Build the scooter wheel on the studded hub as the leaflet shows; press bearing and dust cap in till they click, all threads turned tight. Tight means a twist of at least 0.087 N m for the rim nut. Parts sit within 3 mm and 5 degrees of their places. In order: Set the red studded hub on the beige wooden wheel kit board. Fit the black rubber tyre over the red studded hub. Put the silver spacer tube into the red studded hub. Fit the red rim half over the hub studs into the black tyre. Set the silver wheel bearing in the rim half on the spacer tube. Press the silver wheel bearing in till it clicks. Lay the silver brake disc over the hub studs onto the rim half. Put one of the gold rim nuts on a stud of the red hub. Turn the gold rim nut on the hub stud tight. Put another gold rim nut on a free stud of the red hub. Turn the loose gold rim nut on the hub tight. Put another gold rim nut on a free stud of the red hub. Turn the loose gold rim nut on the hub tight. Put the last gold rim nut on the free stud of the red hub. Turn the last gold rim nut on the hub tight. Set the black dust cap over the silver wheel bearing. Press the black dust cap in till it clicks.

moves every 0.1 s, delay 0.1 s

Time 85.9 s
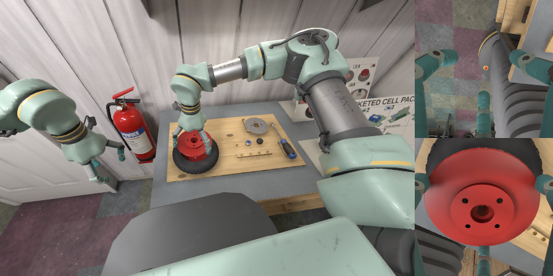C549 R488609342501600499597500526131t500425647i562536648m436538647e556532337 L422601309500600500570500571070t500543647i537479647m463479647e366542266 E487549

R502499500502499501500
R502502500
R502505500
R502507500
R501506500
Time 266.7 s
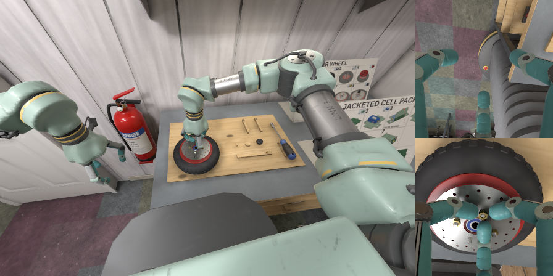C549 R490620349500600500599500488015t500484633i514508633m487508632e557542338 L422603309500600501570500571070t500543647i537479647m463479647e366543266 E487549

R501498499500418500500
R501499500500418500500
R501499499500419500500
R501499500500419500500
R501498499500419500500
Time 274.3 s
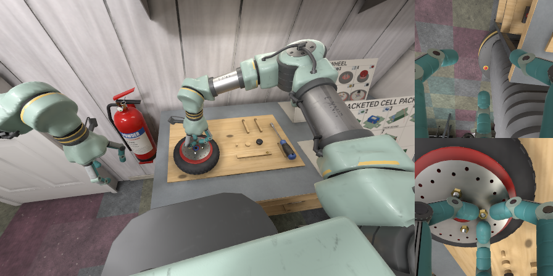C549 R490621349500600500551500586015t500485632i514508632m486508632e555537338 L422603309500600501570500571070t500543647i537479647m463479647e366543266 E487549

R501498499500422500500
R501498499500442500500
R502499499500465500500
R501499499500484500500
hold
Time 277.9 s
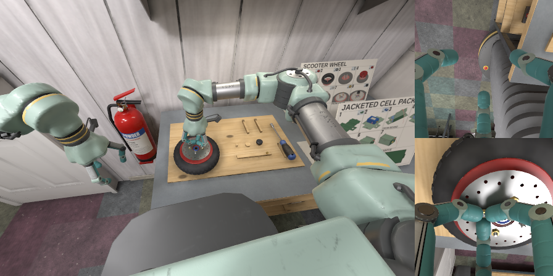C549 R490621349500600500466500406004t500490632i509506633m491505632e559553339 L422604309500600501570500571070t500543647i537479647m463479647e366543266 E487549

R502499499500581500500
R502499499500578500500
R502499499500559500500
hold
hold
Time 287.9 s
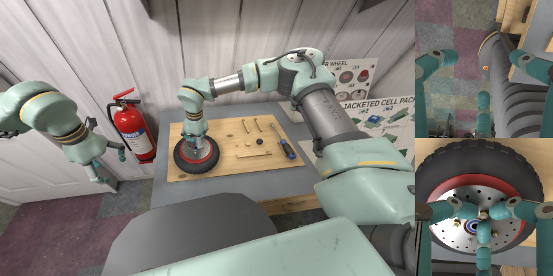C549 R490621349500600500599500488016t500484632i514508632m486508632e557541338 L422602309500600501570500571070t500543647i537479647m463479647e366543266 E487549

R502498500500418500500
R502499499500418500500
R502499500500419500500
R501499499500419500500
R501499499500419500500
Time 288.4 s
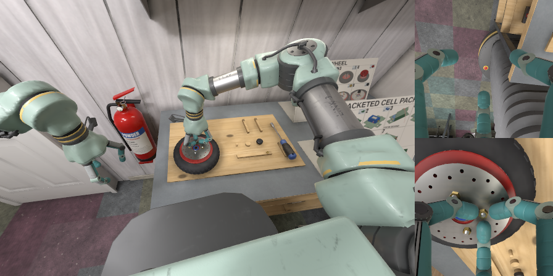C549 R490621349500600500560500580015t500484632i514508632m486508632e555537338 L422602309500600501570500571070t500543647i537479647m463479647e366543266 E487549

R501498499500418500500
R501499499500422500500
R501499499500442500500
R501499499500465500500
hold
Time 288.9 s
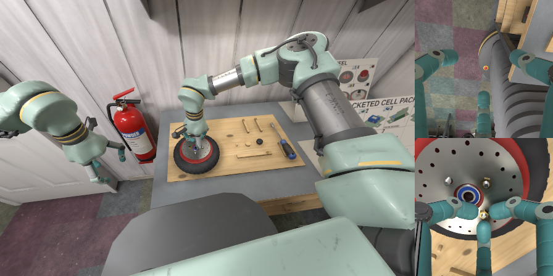C549 R490621349500600500470500595015t500484632i514508632m486508632e554534337 L422602309500600501570500571070t500543647i537479647m463479647e366543266 E487549

hold
R501499499500498500500
hold
hold
hold
R502499499500496500500t500504500i496498500m503498500
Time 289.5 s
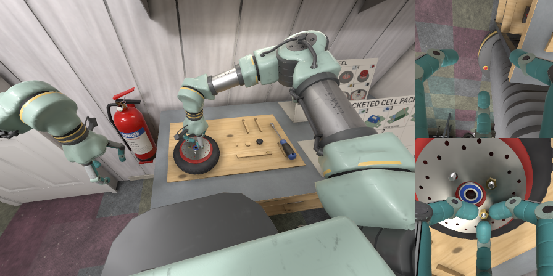C549 R490621349500600500461500592015t500484632i514508632m486508632e554533337 L422602309500600501570500571070t500543647i537479647m463479647e366543266 E487549

R502498499500493500500t500505500m504498500
R502498499500490500500i496498500m504498500
R501498499500491500500t500504500i496497500m504498500
R501499499500499500500t500504500i496497500m504498500
R501499499500512500500t500499500i500500499m504497500
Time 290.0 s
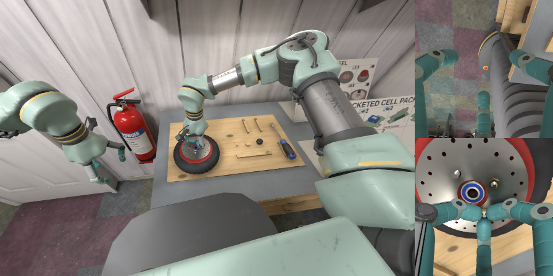C549 R490621349500600500453500588005t500490633i510506633m491505633e554533337 L422602309500600501570500571070t500543647i537479647m463479647e366543266 E487549

R501500499500534500500t500501499i497498498m502499499
R501500499500554500500t500504497i494497496m504497496
R501500499500569500500
R501500499501577500500t500505497i494496496m505497496
R502500499501580500500m507497495
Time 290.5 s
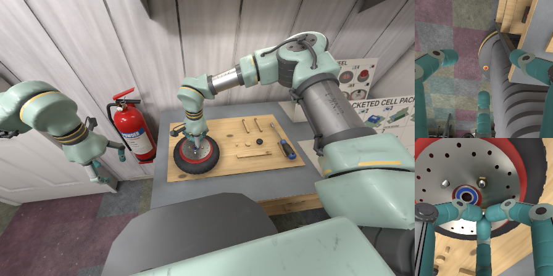C549 R490620349500600500494500600004t500490633i509506633m491505633e554534337 L422602309500600500570500571070t500543647i537479647m463479647e366543266 E487549

R502500499501581501500t500506496i494495495
R502500499500581501500i493494495m508496494
R501500499500582501500t500507496i492494494m509496493
R501500499500582500500
R501500499500582500500t500508495i491493493m510495492
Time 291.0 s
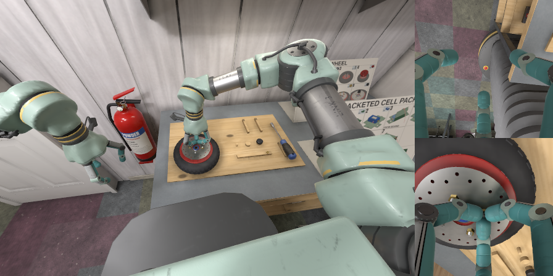C549 R490620349500600500583500556004t500490633i508506633m491505633e556537338 L422602309500600501570500571070t500543647i537479647m463479647e366543266 E487549

R501500499500582500500
R502500499500581500500t500509494i490492492m512494491
R502500500500581500500i489492491m512494490
R502500500500581500500t500510493i489491490m513493489e503520502
R502500500501582500500
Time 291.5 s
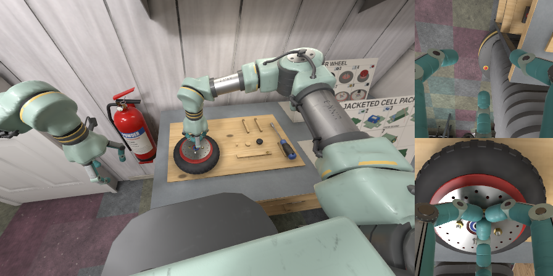C549 R490620349500600500590500457004t500490633i508506633m491505633e557542339 L422602309500600501570500571070t500543647i537479647m463479647e366543266 E487549

R502500500501582500500
R502500500501582501500
R502500500500582501500
R502499499500582501500
R502499499500582500500
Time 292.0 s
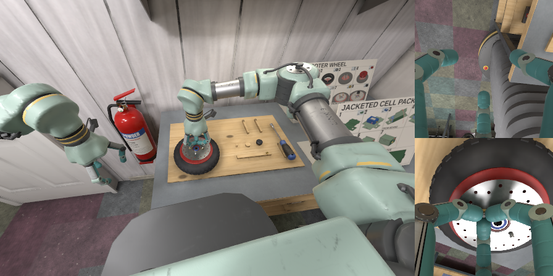C549 R490622349500600501497501400004t500490633i508506633m491505633e559551339 L422604309500600501570500571070t500543647i537479647m463479647e366544266 E487549

R502499499500582500500
R502499499500581500500
R502499499500581501500
R502499499500578501500i489490490m514493488
R502499499500558500500
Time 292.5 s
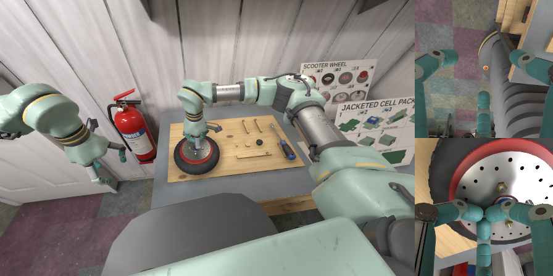C549 R490622349500600500417500444004t500490633i508506633m491505633e560557339 L422604309500600500570500571070t500543647i537479647m463479647e366544266 E487549

R502499499500536500500
hold
hold
hold
hold
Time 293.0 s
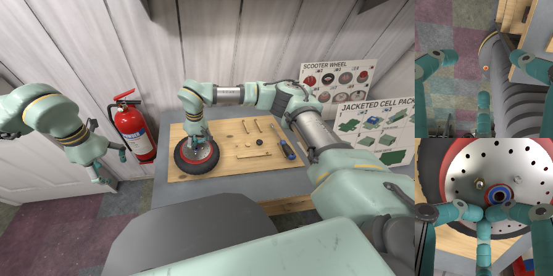C549 R490622349500600500400500492004t500490633i509506633m491505633e560560338 L422604309500600501570500571070t500543647i537479647m463479647e366544266 E487549

R502499499500505500500t500508494i491492493m511495491
R502499499500508500500t500503498i497497498m504498497
R502499499500504500500t500499500i501500500m499500500
R502499499500493500500t500497500i502501500m498501500
R501499499500470500500t500496500i503502500m497502500
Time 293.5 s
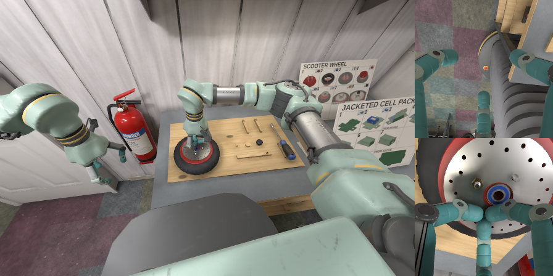C549 R490622349500600500400500498005t500490632i509506633m491505633e560561338 L422604309500600501570500571070t500543647i537479647m463479647e366544266 E487549

R501499499500448500500t500495500i504502500m496502500
R500499499500431500500i504502500m496502500
R500499499500423500500i503501500
R501498499500420500500
R501498499500419500500
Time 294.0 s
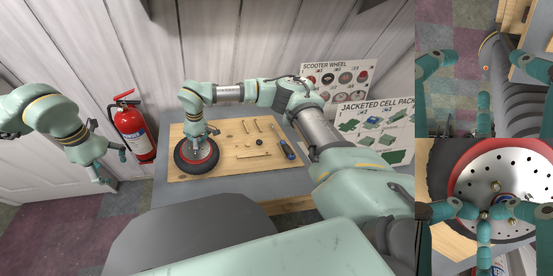C549 R490622349500600500419501442015t500484633i513509633m486508633e559556339 L422604309500600500570500571070t500543647i537479647m463479647e366544266 E487549

R501498499500419500500
R501499499500419500500
R502499499500419500500i500499500
R502499500500419500500
R502499499500418500500
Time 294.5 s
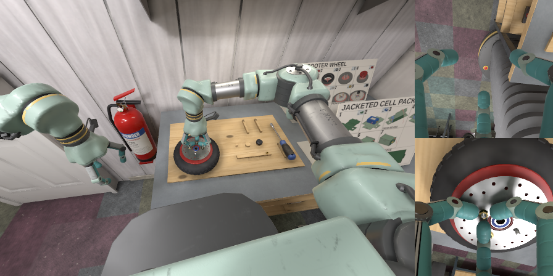C549 R490622349500600501509501400016t500484632i514508633m486508633e558549339 L422604309500600501570500571070t500543647i537479647m463479647e366544266 E487549

R501499499500418500500
R501499499500418500500
R501498499500419500500
R501499499500419500500
R501498499500419500500
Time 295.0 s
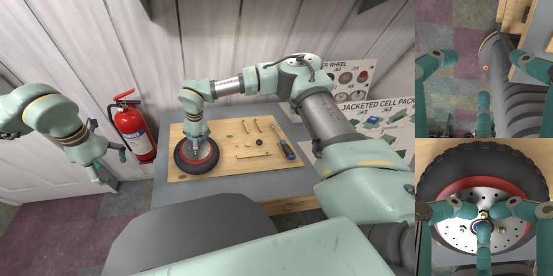C549 R490622349500600500591500458016t500484632i514508633m486508632e557543339 L422604309500600501570500571070t500543647i537479647m463479647e366544266 E487549

R501499499500418500500
R501499499500418500500
R502499499500418500500
R501499499500419500500
R502499499500419500500
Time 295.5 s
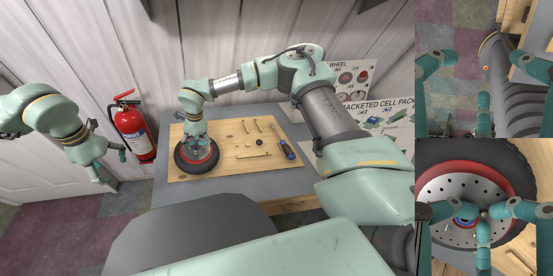C549 R490622349500600500582500558016t500484632i514508633m486508632e556539338 L422604309500600501570500571070t500543647i537479647m463479647e366544266 E487549

R501499499500419500500
R501499499500418500500
R501498499500422500500
R501498499500442500500
R501499499500465500500
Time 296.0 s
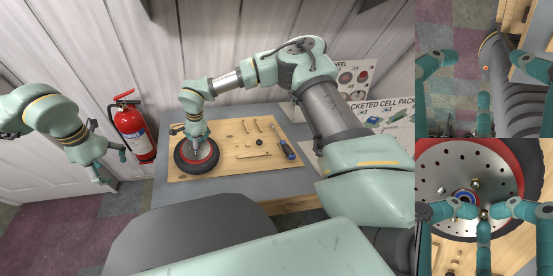C549 R490622349500600500491500600016t500484632i514508633m486508632e554535338 L422604309500600501570500571070t500543647i537479647m463479647e366544266 E487549

hold
hold
hold
hold
R501498499500496500500t500504500i496498500m504498500
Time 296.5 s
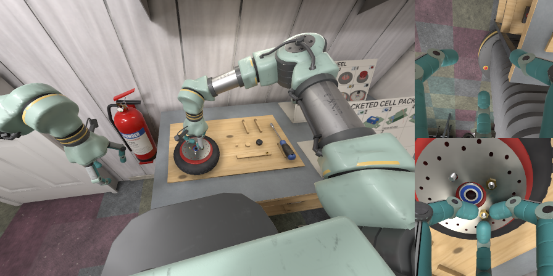C549 R490622349500600500462500592016t500484632i514508633m486508632e554534337 L422604309500600501570500571070t500543647i537479647m463479647e366544266 E487549

R501498499500492500500t500505500
R501498499500489500500t500505500i495498500m504498500
R502499499500490500500t500504500i495497500m504498500
R502499499500499500500t500504500i496497500m504498500
R502499499501512500500t500499500i500499500m504498500
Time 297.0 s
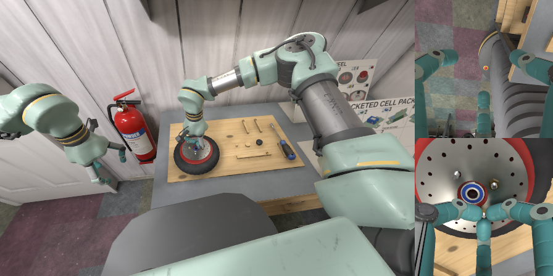C549 R490622349500600500453500588005t500490633i509506633m491505633e553534337 L422604309500600501570500571070t500543647i537479647m463479647e366544266 E487549

R502500499500534500500t500502498i497498497m503499498
R502500499500554500500t500504497i494497495m505497496
R501500499500569501500i493497495
R501499499500577500500t500505497i493496495m506497495
R501499499501580500500i493495495m506496495
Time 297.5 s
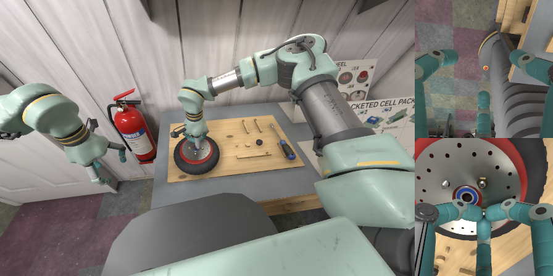C549 R490622349500600500494500600004t500490633i509506633m491505633e554535338 L422604309500600500570500571070t500543647i537479647m463479647e366544266 E487549

R501499499500581500500t500505496i492495494m507496494
R501499499501582500500t500506496i491494494m508496494
R502499499501582501500i491494493m509495493
R502499499501582501500
R502499499500582501500t500508495i489493492m510495492
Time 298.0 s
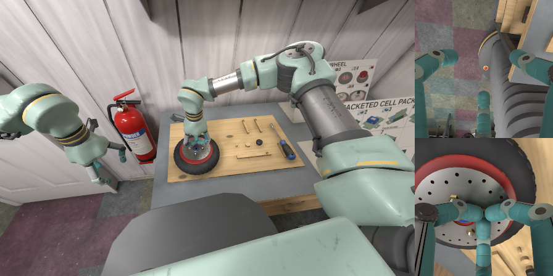C549 R490622349501600500583499556004t500490633i509505633m491505633e555539338 L422604309500600501570500571070t500543647i537479647m463479647e366544266 E487549

R501499500500581501500t500508494i489493491m511494491
R501499499500581500500
R501499499500581500500t500509494i487492490m512494490
R501499499500582500500t500510493i487492489m513493489
R501499499500582500500
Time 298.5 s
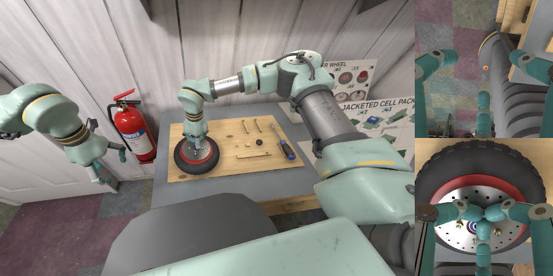C549 R490622349500600500590500457004t500490633i509505633m491505633e557543339 L422604309500600501570500571070t500543647i537479647m463479647e366544266 E487549

R501499500500582500500
R502499499500582500500
R502499499501581500500
R502499499501581501500
R502499499500581501500
